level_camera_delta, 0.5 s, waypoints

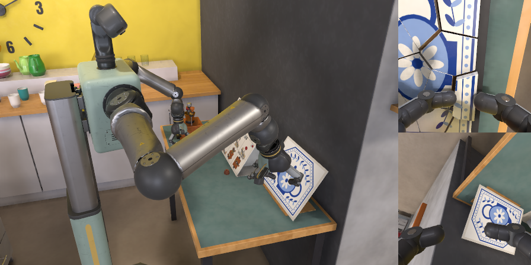R 238 561 806, 36 88 30, -77 10 63, 41, tips 0 -30 130, 23 100 132, 0 28 131, -23 102 129. L -132 871 1617, 3 99 -10, -97 0 -24, 17, tips 0 19 129, 23 -103 128, 0 -16 131, -23 -103 129. Base. Camera 903, -1 44 90, 100 3 0

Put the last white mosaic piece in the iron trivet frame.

R500500500500500500499t500500500i500503497m500500500r500500500 L504506501500500500485t500492496i500500500m500512494r500497497 B500500500
